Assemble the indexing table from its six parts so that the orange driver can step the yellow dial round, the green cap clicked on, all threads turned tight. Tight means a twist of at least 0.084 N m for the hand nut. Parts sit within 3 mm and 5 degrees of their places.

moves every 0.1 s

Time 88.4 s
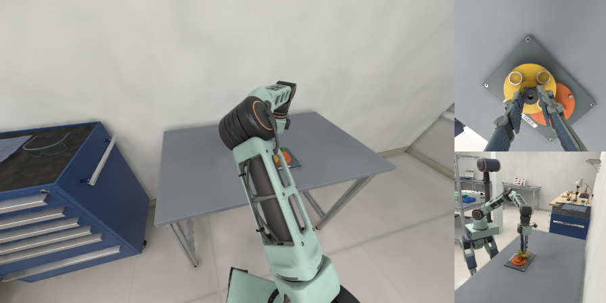C541 R555618395500600500528500596028e514538319 E515542

R499500500501550500500e492509503
R499500500501555500495
R500500500500556500500
R499500499500555500500e492511504
R499500499500556500500
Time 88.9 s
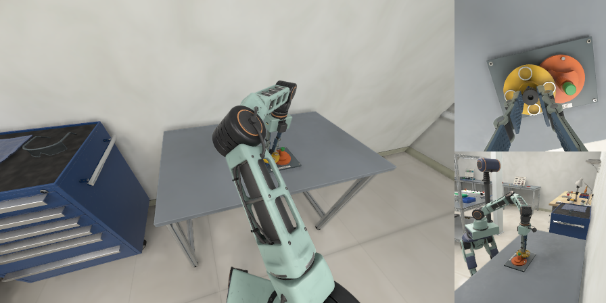C541 R556618395500600500595500530027e509544320 E515542

R499500499500556500500
R498500499500555500500e493511502
R498500499500556500500
R497500499500556500500
R497500499500555500500e494510502
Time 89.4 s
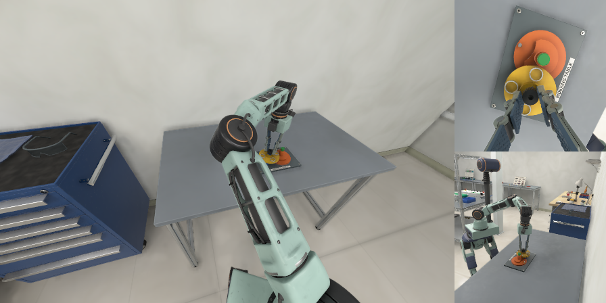C541 R556618395500600500567500426027e506550323 E515542

R497500499501555500500
R496500499501555500500
R496500500500556501500
R496500500501556501500e499507503
R496500500501554501500
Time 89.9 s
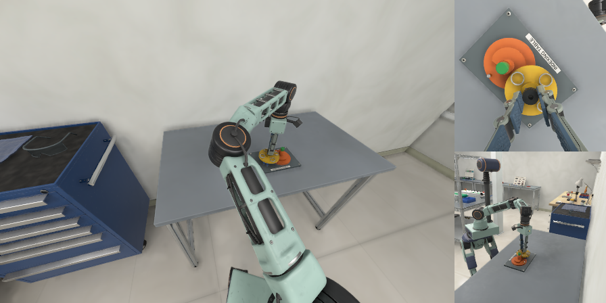C541 R556618395501600500469500405027e504555324 E515542

R496500501501555501500e500501500
R496500501501555501500e501497499
R496500501502556501500e499500500
R497500501502555501500e499499499
R497500502501554500500e500497499
